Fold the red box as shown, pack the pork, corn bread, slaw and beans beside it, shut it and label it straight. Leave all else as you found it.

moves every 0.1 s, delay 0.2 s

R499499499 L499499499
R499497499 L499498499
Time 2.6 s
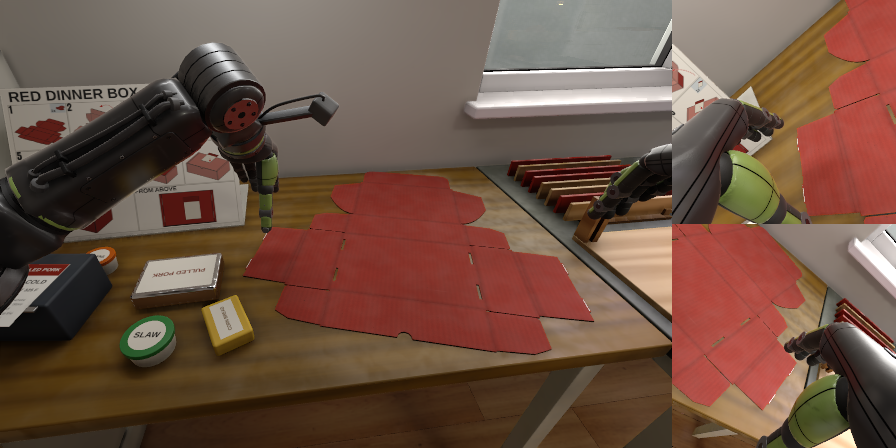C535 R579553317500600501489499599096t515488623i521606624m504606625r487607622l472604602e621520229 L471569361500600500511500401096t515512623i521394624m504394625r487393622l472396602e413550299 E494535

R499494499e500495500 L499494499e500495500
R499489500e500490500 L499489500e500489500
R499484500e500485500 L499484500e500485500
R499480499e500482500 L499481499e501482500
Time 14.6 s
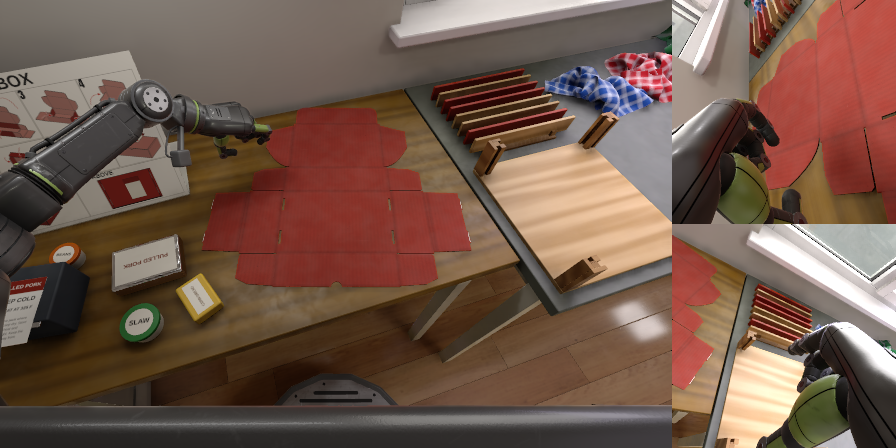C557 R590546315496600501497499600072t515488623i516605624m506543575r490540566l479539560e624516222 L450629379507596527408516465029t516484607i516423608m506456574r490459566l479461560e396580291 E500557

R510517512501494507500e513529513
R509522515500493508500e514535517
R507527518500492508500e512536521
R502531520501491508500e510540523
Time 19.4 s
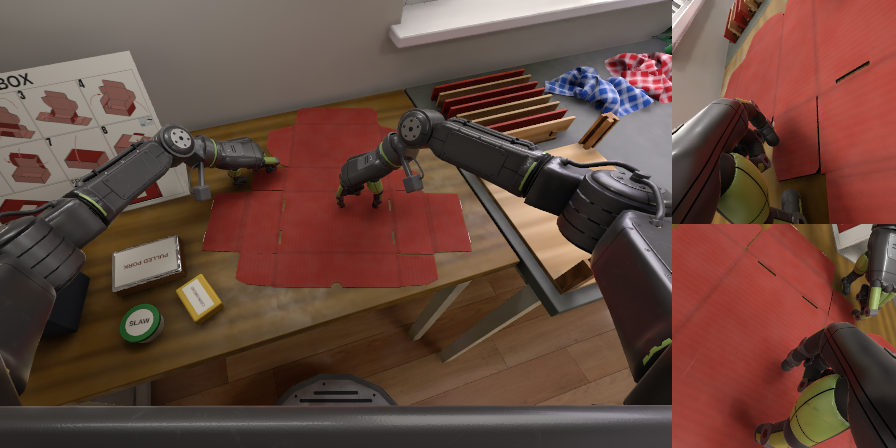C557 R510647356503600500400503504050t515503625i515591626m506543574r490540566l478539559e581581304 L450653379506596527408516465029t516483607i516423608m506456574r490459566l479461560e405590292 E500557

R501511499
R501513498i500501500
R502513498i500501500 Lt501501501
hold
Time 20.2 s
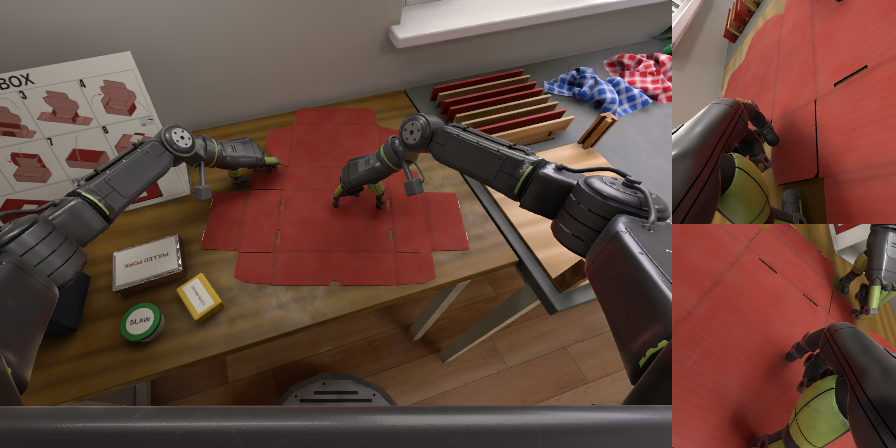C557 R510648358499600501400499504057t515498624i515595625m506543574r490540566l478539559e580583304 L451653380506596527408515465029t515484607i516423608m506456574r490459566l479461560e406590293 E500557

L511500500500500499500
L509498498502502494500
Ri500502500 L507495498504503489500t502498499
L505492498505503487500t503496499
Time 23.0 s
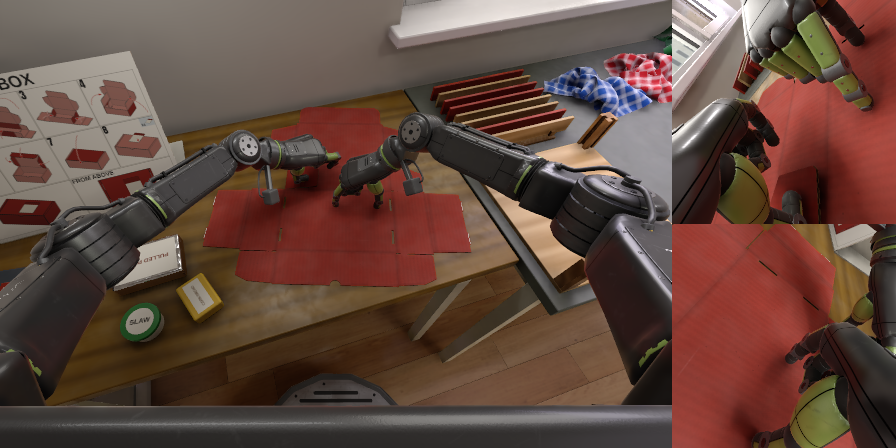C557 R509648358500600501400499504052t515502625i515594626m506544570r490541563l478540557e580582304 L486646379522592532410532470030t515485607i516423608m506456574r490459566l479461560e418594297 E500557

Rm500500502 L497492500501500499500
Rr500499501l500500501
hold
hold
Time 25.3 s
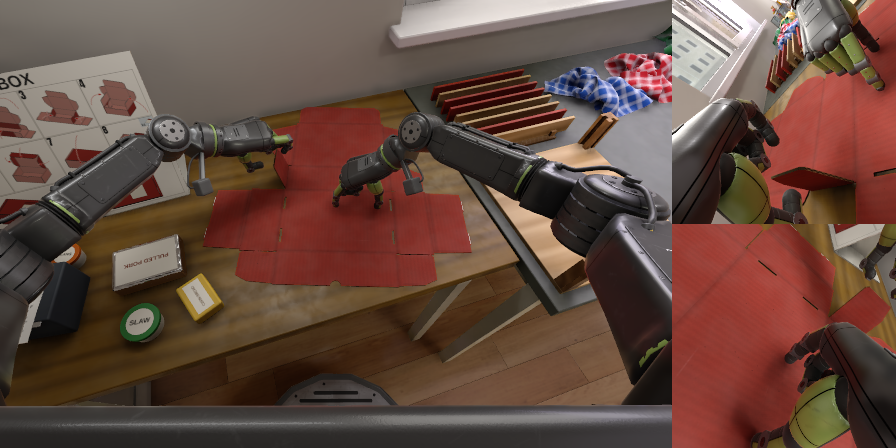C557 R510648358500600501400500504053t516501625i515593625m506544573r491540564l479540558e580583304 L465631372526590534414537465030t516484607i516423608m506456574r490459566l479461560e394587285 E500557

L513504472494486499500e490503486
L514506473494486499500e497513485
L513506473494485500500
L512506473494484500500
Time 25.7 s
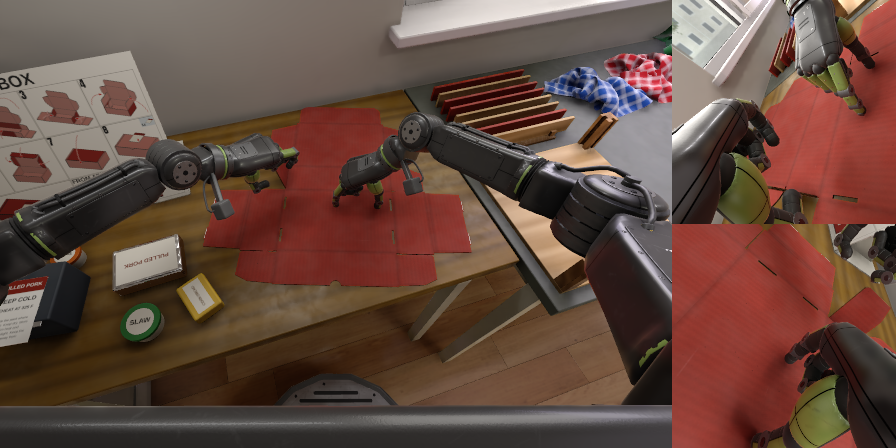C557 R509648358500600501400500504053t515501625i515593625m506544573r491540564l479540558e580583304 L469633359519593531423534446030t516484607i516423608m506456574r490459566l479461560e389588279 E500557

L512506473494484500500
L512506473494484500500
L513506473495483500500
L512506473495483500500
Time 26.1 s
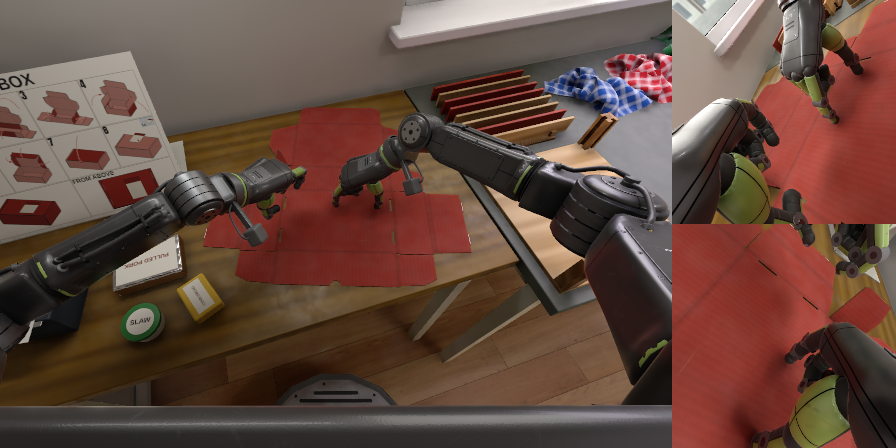C557 R509648358500600501400500504053t515501625i515594625m506544573r491540564l479540558e580583304 L475635347512596527439528426030t516484607i516423608m506456574r490459566l479461560e393599271 E500557

L512506472494484500500
L512507472494485501500
L513507473494484501500
L513506473494484500500
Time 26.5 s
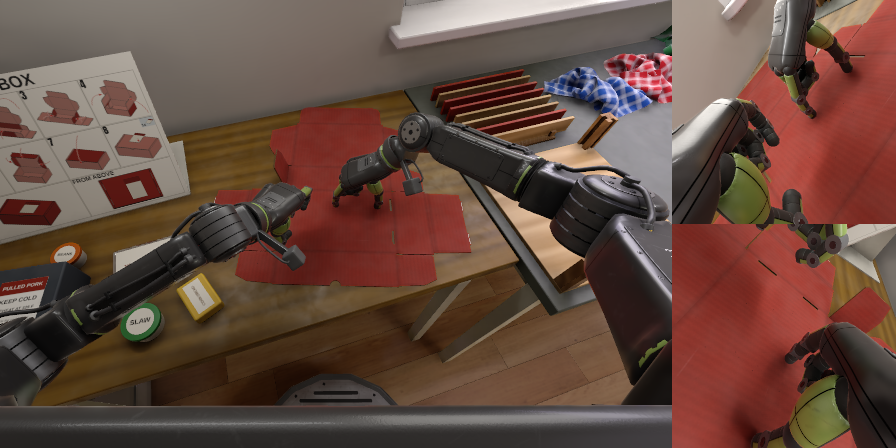C557 R509648358500600501400500504053t515501625i515594625m506544573r491540564l479540558e580583304 L479638335506598521459522412030t516484607i516423608m506456574r490459566l479461560e401610265 E500557

L512506472494485500500e525519491
L512507472494485501500e527518491
L512507472494484501500e530517489
L512507473494484500500
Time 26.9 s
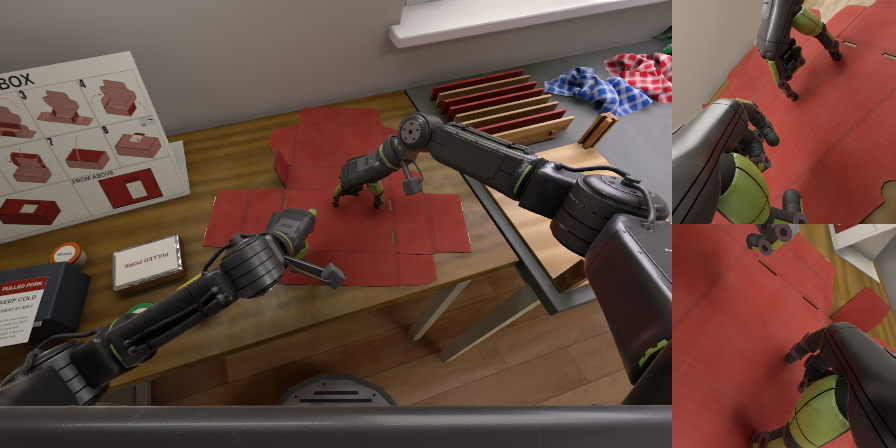C557 R509648358500600501400500504053t515501625i515594625m506544573r491540564l479540558e580582304 L485641322502599514481514403030t516484607i516423608m506456574r490459566l479461560e412619261 E500557

L511506476495487500500
L506503486497493501500
hold
hold
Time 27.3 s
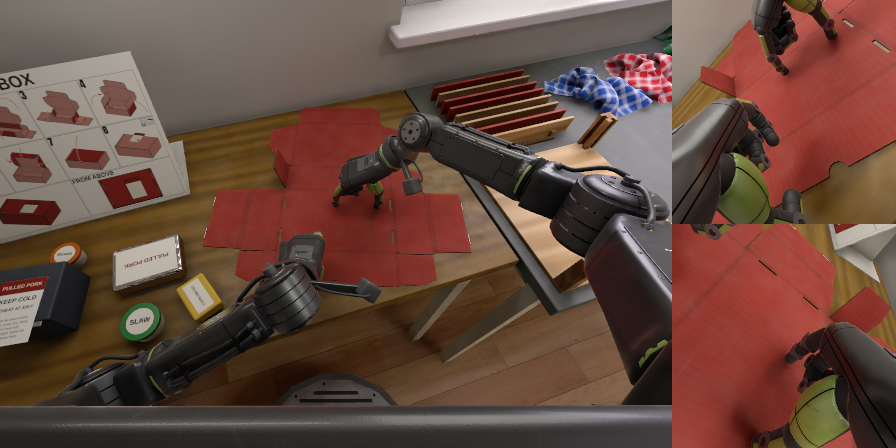C557 R509648358500600501400500504053t515501625i515594625m506544573r491540564l479540558e580583304 L489643312500600507500507400030t516484607i516423608m506456574r490459566l479461560e423624256 E500557

hold
hold
L500500501
L500501502
hold
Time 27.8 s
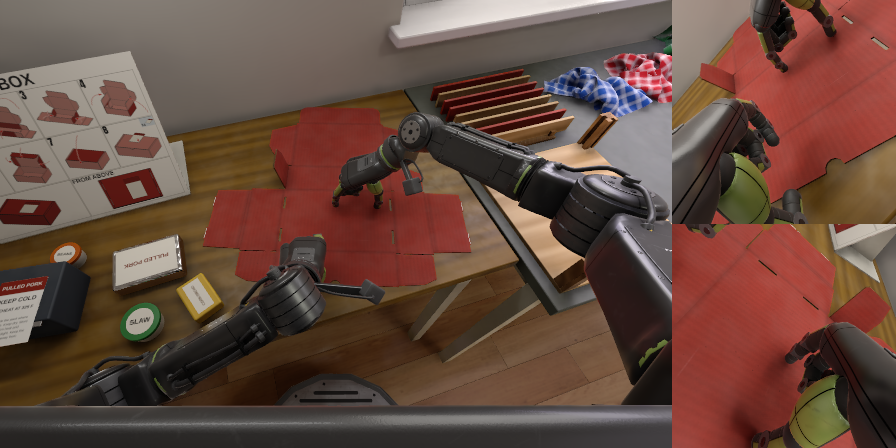C557 R509648358500600501400500504053t515501625i515594625m506544573r491540564l479540558e580582304 L489643312499600507500507400030t516484607i516423608m506456574r490459566l479461560e423624256 E500557

hold
L498513502
L497526504500502500500
L498526502
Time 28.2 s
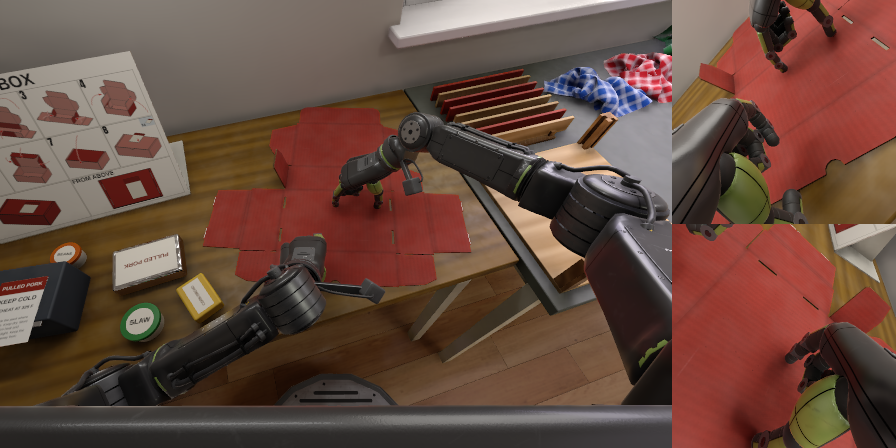C557 R509648358500600501400500504053t515501625i515594625m506544573r491540564l479540558e580582304 L489646313500600507500507400030t516484607i516423608m506456574r490459566l479461560e422624255 E500557

L499517502
L500507507
L500501512
L500501514
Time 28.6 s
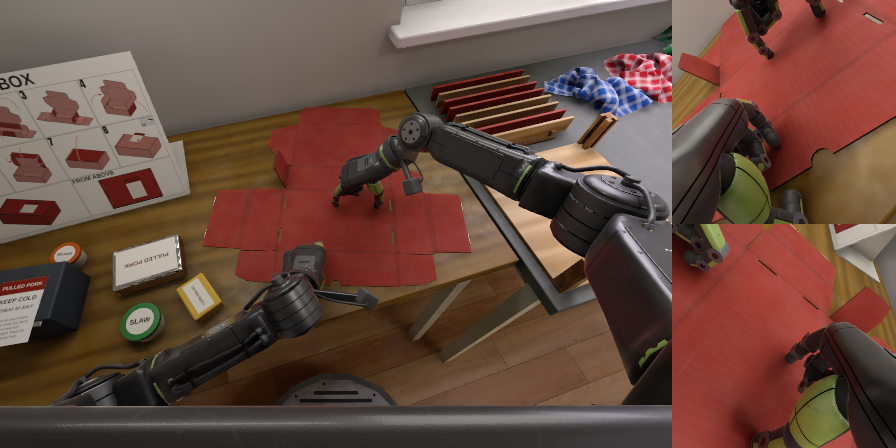C557 R509648358500600501400500504053t515501625i514594625m506544573r491540564l479540558e580583304 L488653315500600507498507400029t516484607i516423608m506456574r490459566l479461560e421624254 E500557

L500500511501500499500e499498508
L499499507507500499500t500499500
R502513497 L499498503513500500500
L499496501517499500500
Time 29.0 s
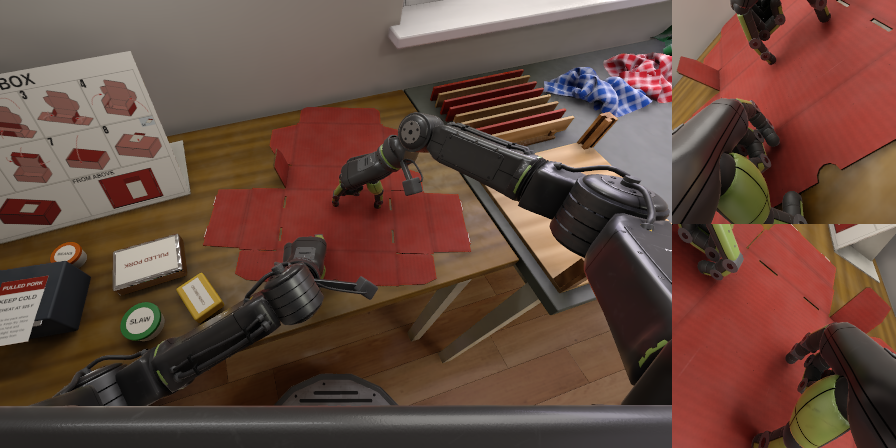C557 R509648358500600501400500504053t514501625i513595625m506544573r491540564l479540558e580582304 L488653318500599511498511401031t516486607i516423608m506456574r490459566l479461560e420623256 E500557

L499494501519499500500
L499492502520500500500t500497499
L500490502520500499500
L500488502519500499500e493498491
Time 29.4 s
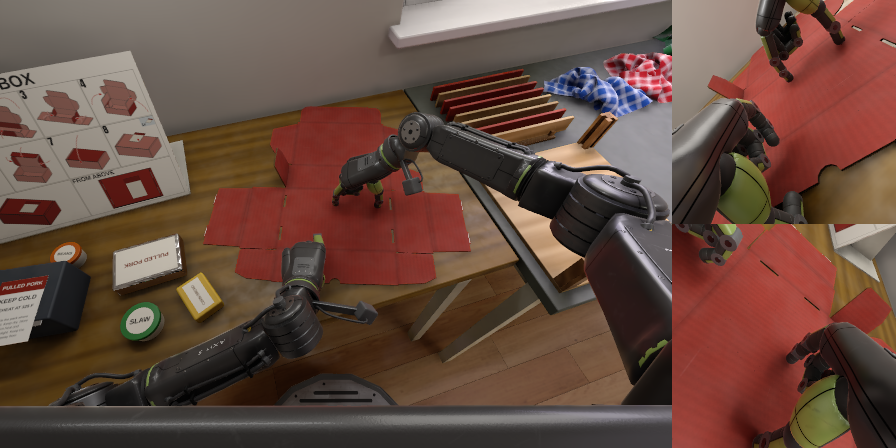C557 R509648359500600502400500504054t514501625i513595625m506544573r491540564l479540558e580582304 L488650318500593536498536407031t516486608i516423608m506456574r490459566l479461560e417624249 E500557

L500487502519500499500t500496498e494498494
L500485504515500499500t501496498
L501484506510500500500
L501483509
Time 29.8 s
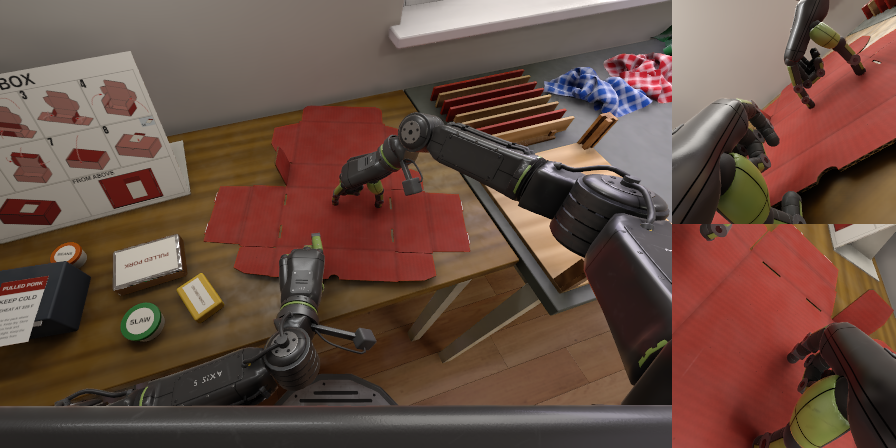C557 R510648359500600502400500505055t513500625i512596625m506544573r491540564l479540558e580582304 L488645319501582558498558418030t515485607i516423608m506456574r490459566l479461560e415623245 E500557

L501483511
L501483512t501497498
L501482513
L501482516
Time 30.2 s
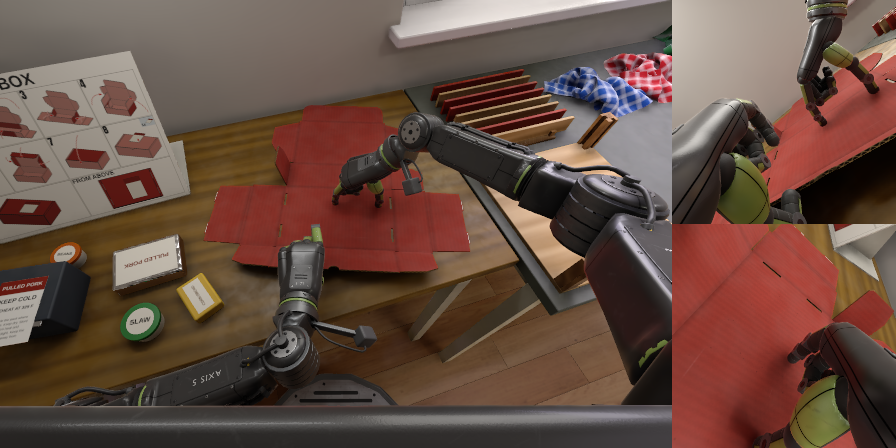C557 R510648359500600502400500505055t513500625i512596625m506544573r491540564l479540558e580582304 L488639322501580561497561421029t515483607i516423608m506456574r490459566l479461560e415623247 E500557

L501483518500500499500t501499499
L501486522494500499500e506498522
L501489522489500500500e509497526
L501493515491500500500t501500500
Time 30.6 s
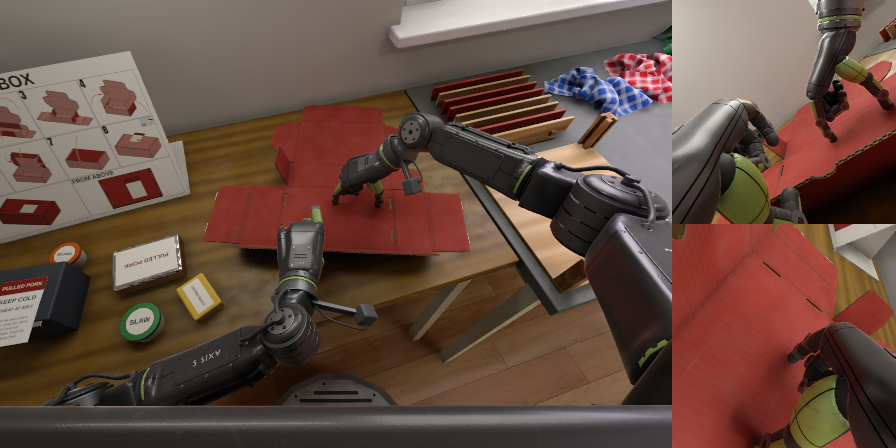C557 R510648359500600502400500505055t513500625i512596625m506544573r491540564l479540558e580582304 L488634329501582558498558418028t516482606i516423608m506456574r490459566l479461560e417623253 E500557

Lt501501500
hold
hold
L500503512496500500500
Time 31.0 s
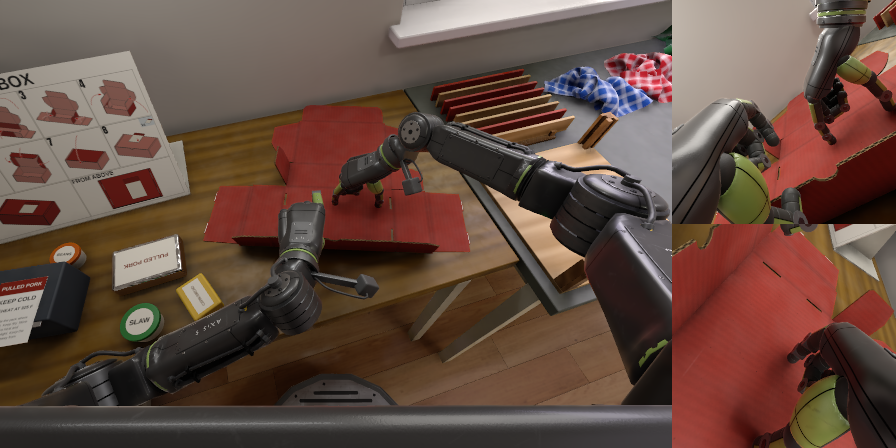C557 R510648358500600502400500505055t514500625i512596625m506544573r491540564l479540558e580582304 L489632332501586551498551414029t516483607i516423608m506456574r490459566l479461560e419622257 E500557

L501508523491500500500t501500500
L501510529490499500500
L500512530490499500500t500501500
L500517527490500501500t499501500
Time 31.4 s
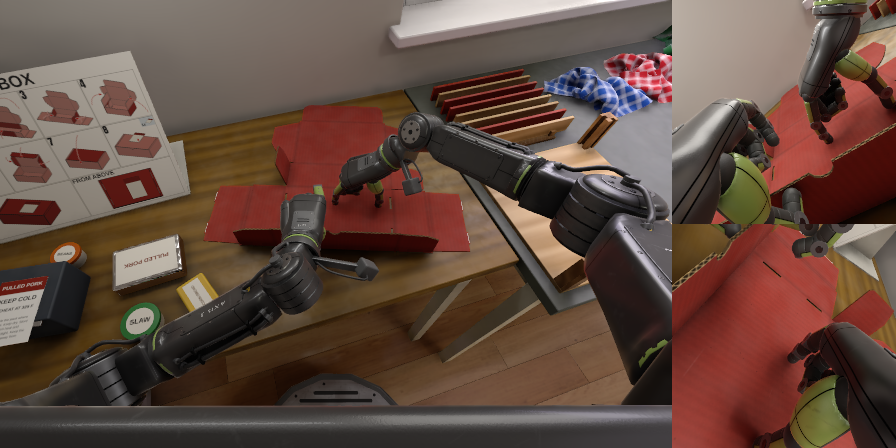C557 R509648359500600502400500505055t513500625i512596625m506544573r491540564l479540558e580582304 L489635339501591542498542409029t517483607i516423608m506456574r490459566l479461560e422621263 E500557

L500519523491500501500e506494518
L499521518491500500500
L499521512492500500500
L498516507495500500500
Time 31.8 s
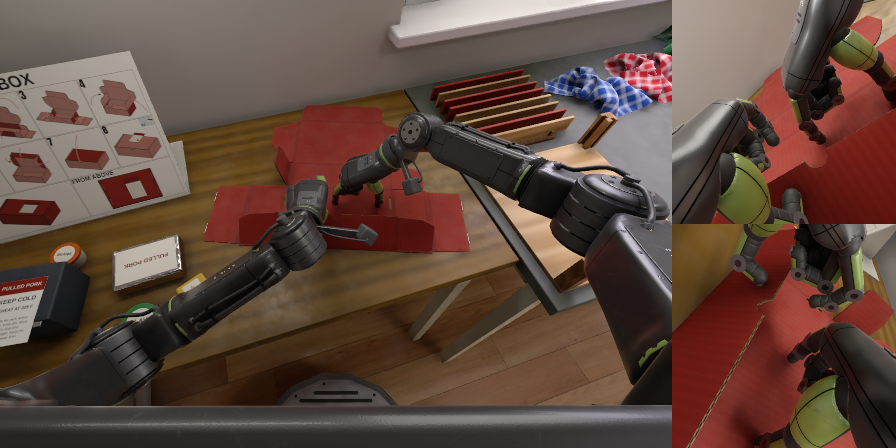C557 R509648358500600502400500505055t513500625i512596625m506544573r491540564l479540558e580582304 L489643348501596529498529404029t516484607i516423608m506456574r490459566l479461560e425619270 E500557

L497510503
L497501495503500501500
L497492486508500501500t500502501
L498486475512500500500t500503501
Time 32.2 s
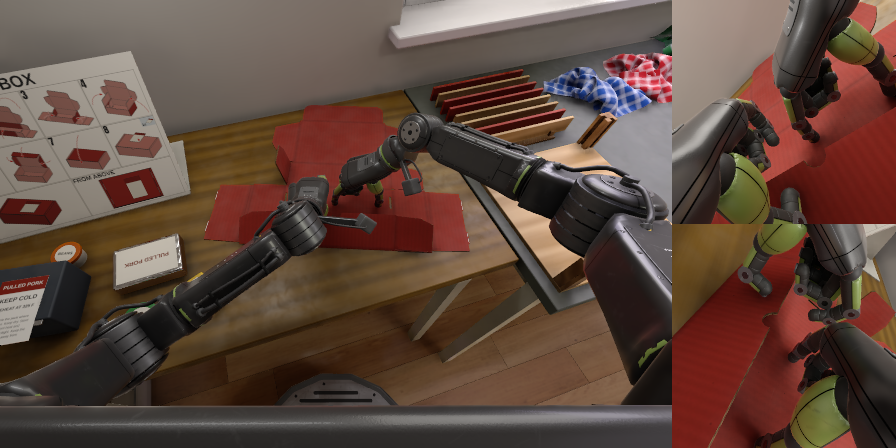C557 R509648358500600502400500504056t512499624i513597625m506544573r491540564l479540558e580582304 L489644348500597525498525403028t516483606i516423608m506456574r490459566l479461560e425619271 E500557

L498486466514500499500t500502500
L498493462513500499500e486507469
L499498463510500500500e488505472
L500483475506500500500t500499500e495502486
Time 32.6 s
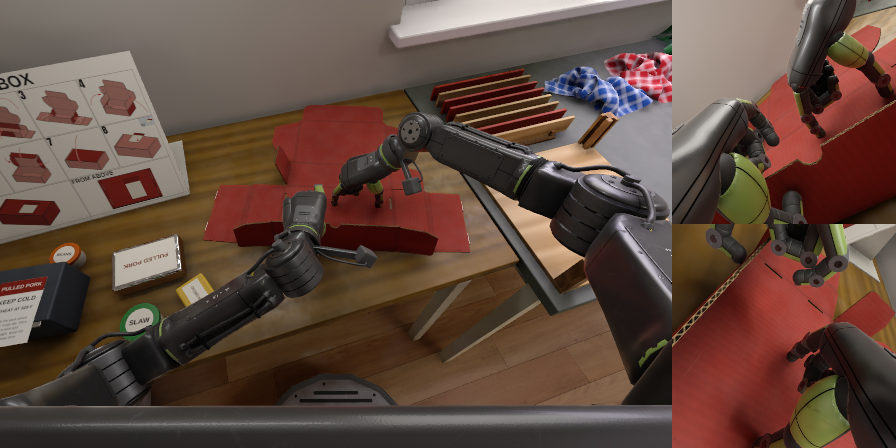C557 R509648358500600501400500504056t513499625i514597625m506544573r491540564l479540558e580582304 L488639336501591542498542409031t516485607i516423608m506456574r490459566l479461560e420622260 E500557

L497466488e498499501
L483469494500503500500e481492503
L467484493499507500500e458484494
L457497492500509500500e442474485
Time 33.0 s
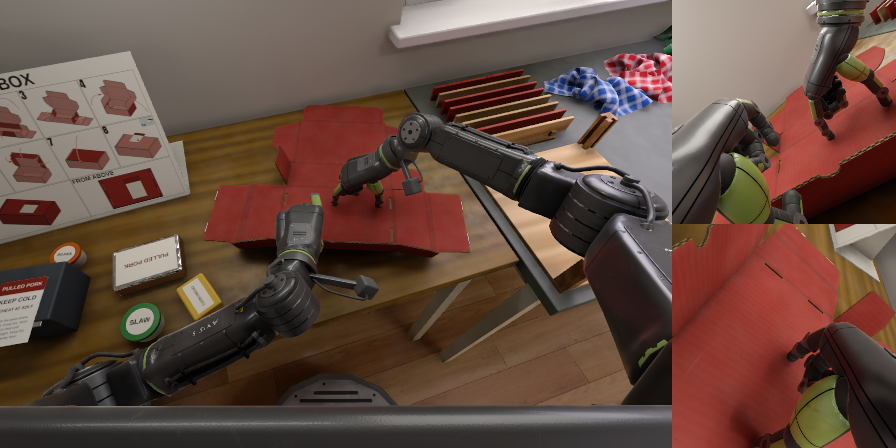C557 R509648358500600501400500504056t513499625i513597625m506544573r491540564l479540558e579582304 L485629328502588547496547412030t516484607i516423608m506456574r490459566l479461560e415621257 E500557

L454504492500509500500e437465480
L454507492500509500500e438456478
L458506492500509500500
L474503495500506500500
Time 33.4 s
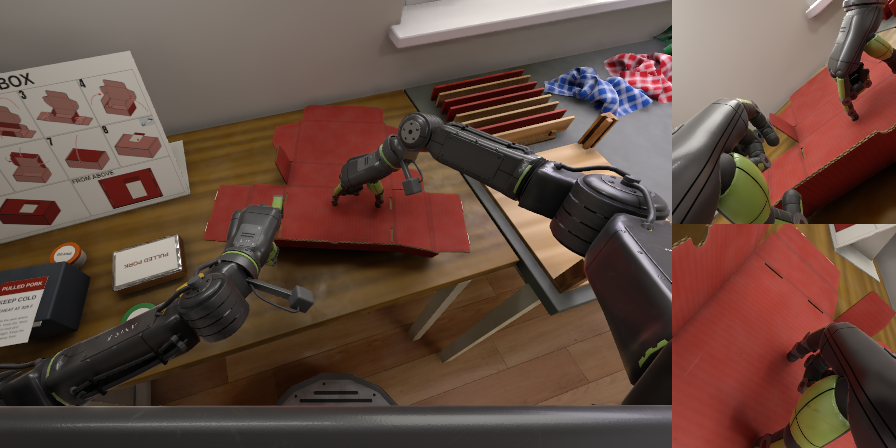C557 R510648358500600501400500504057t513499624i514597625m506544573r491540564l479540558e580582304 L467629325508588546484547413030t516484607i516423608m506456574r490459566l479461560e390606249 E500557

hold
hold
hold
hold
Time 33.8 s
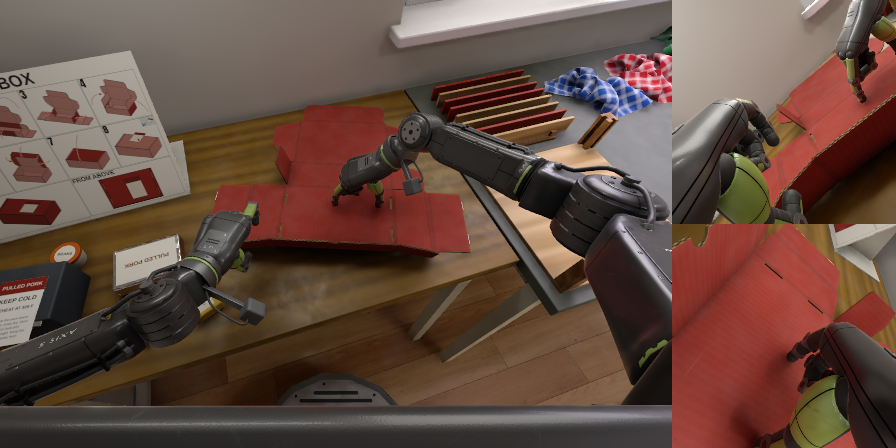C557 R510648358500600501400500504057t513499624i513597625m506544573r491540564l479540558e580582304 L460630324511588546480547414030t516484607i516423608m506456574r490459566l479461560e382598245 E500557

L500500500
L499506501
L499517503500501500500
L499524504500502500500
L499525504500502500500
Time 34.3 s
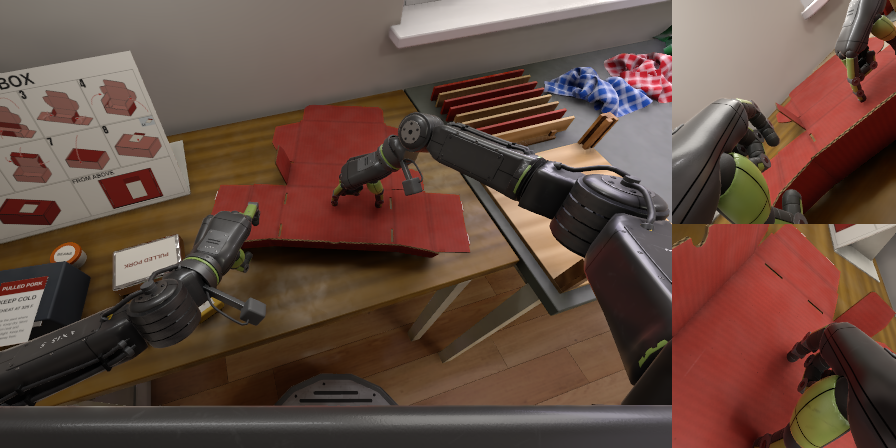C557 R510648358500600501400500504057t513499624i513597625m506544573r491540564l479540558e580582304 L460632324510588546479547414030t516484607i516423608m506456574r490459566l479461560e382599245 E500557

L496519508498505500500
L491507514494509502500
L490497517493511503500
L493496516493510502500
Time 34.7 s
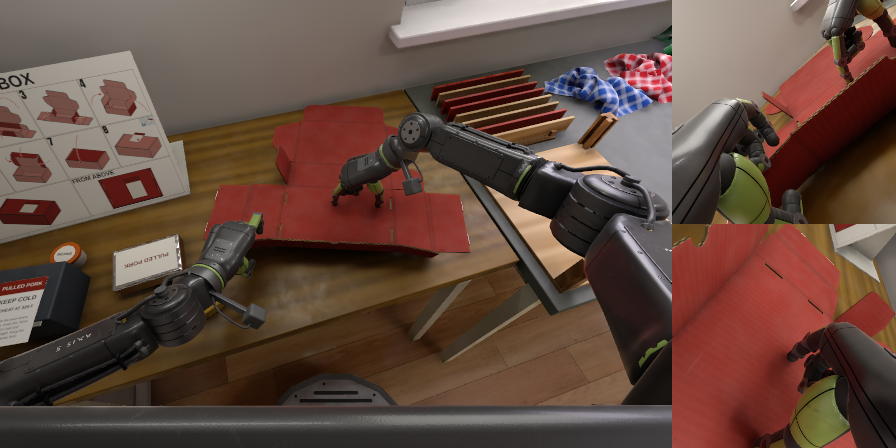C557 R509648358500600501400500504056t513499624i513597625m506544573r491540564l479540558e580582304 L459641327513589543474545415030t516484607i516423608m506456573r490459566l479461560e381597247 E500557

L497497514494509502500
L500497513495508502500m500500501
L503495514494510503500
L506494519493513504500
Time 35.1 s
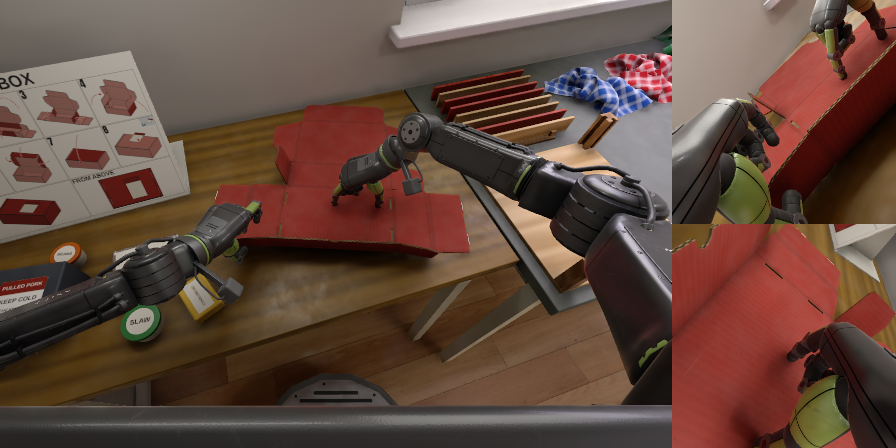C557 R510648358500600501400500504057t514499625i514597625m506544573r491540564l479540558e580582304 L456640333515594532460535416030t516484607i516423608m506456574r490459566l479461560e378589255 E500557

L510492521494516504500
L515492518496518503500
L520492514498519501500t500499499
L523493511499519500500
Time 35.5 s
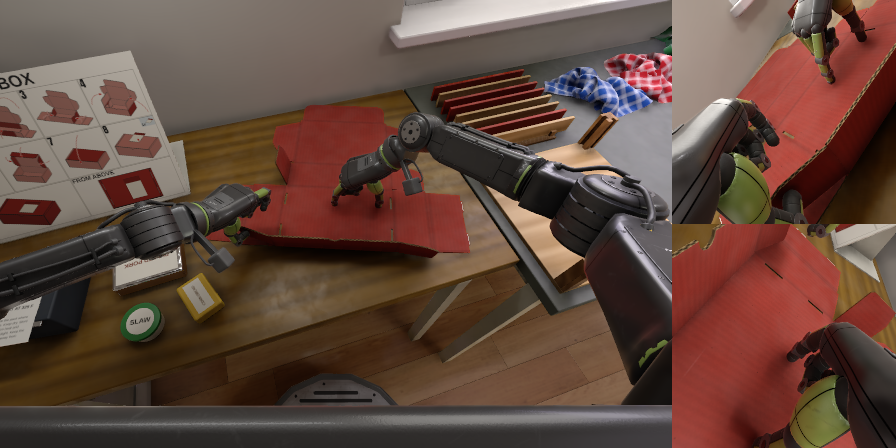C557 R510648358500600501400500504057t514499625i514597625m506544573r491540564l479540558e580582304 L460638341515597519438525425030t516485608i516423608m506456574r490459566l479461560e379580269 E500557

L524494507500518500500t500499499
L524495503500518500500
L523497499500518500500
L523498496500518500500
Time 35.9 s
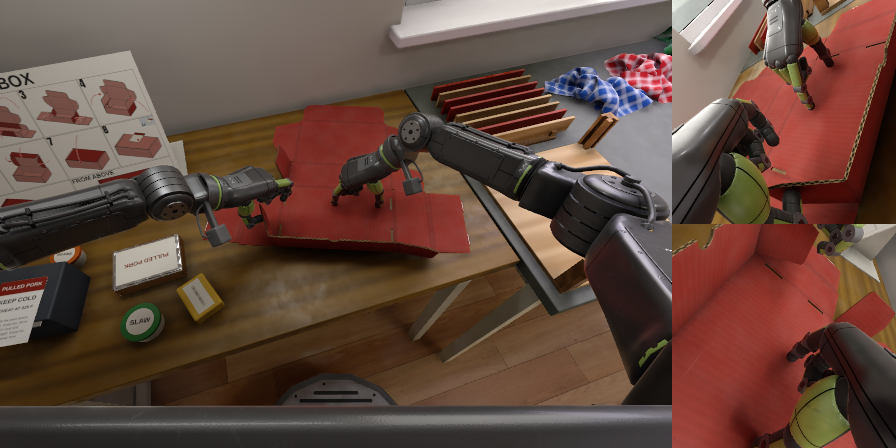C557 R510648358500600501400500504057t514499625i514597625m506544573r491540564l479540558e580582304 L469636344519597514422524442030t516484607i516423608m506456574r490459566l479461560e384573282 E500557

L521500492500518500500e513502514
L520500489500519499500e512507510
L517501488501519497500
L515501486501518496500
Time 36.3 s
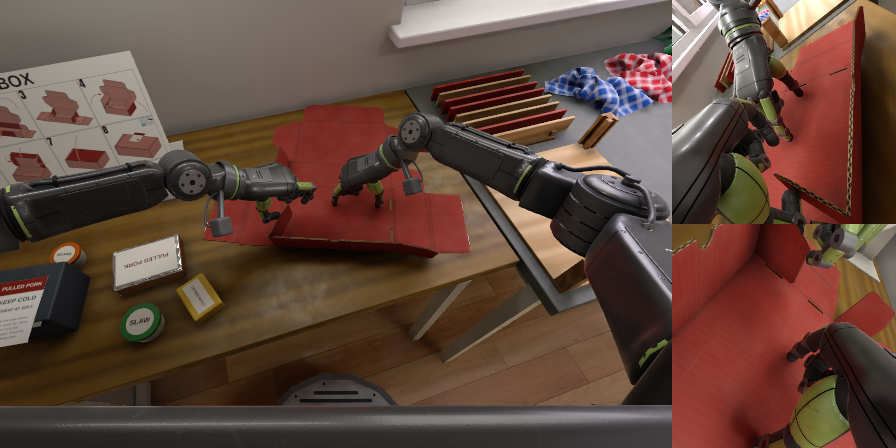C557 R509648358500600501400500504057t514499625i514597625m506544573r491540564l479540558e580582304 L478636342523597509409524465029t516484607i516423608m506456574r490459566l479461560e389574288 E500557

L513502484501518496500
L511502484501519495500
L509503483500518495500
L507503483500517496500
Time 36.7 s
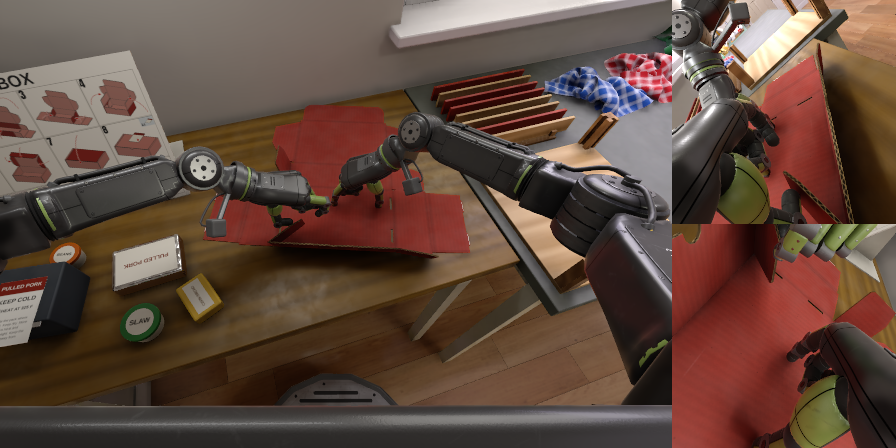C557 R509648358500600501400500504057t514499625i514597625m506544573r491540564l479540558e580582304 L484637336530595503405530492029t516484607i516423608m506456574r490459566l479461560e393581288 E500557

L500500494500512497500
L489494514499503498500
L477492524499496500500e497493501
L468494521500494500500t501501500e489490495
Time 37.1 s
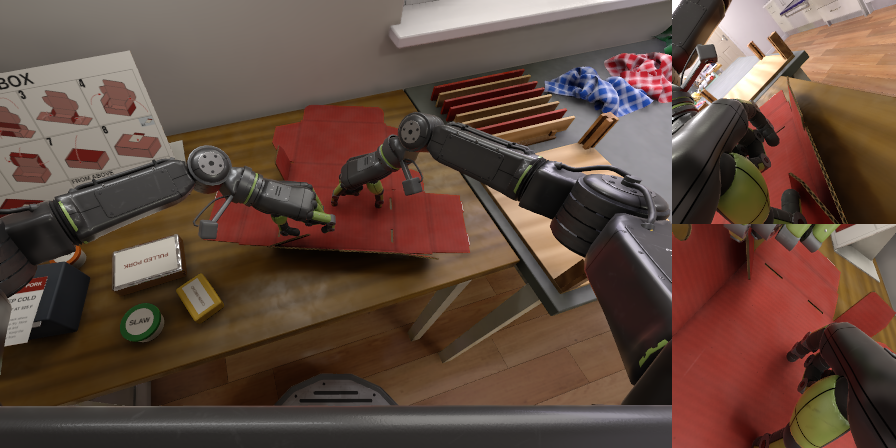C557 R509648358500600501400500504057t514499625i514597625m506544573r491540564l479540558e580582304 L486637332536593496407536512029t516483607i516423608m506456574r490459566l479461560e396584289 E500557

L463497511500493500500t500501500
L463501499500493500500
L467493494500494501500
L474474498
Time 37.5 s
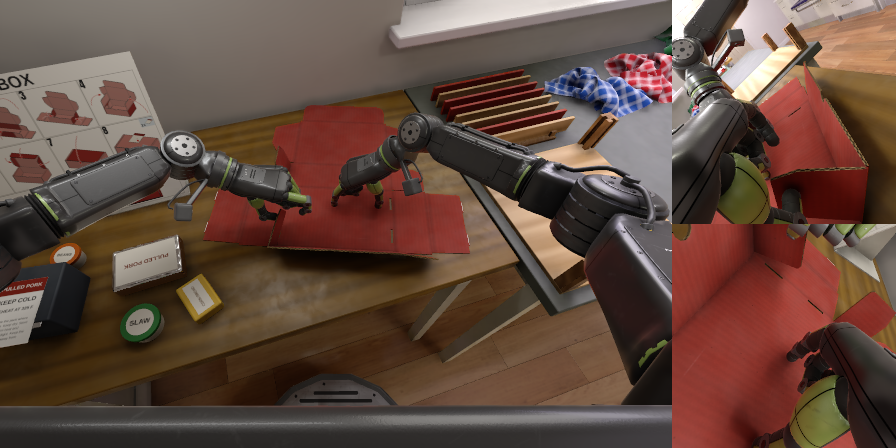C557 R509648358500600501400500504057t514499625i514597625m506544573r491540564l479540558e580582303 L472635339536593498407536503029t516484607i516423608m506456574r490459566l479461560e389581284 E500557

L475469506500499504500
L468484514500499508500
L462499518500498510500e497486504
L459506520499498511500
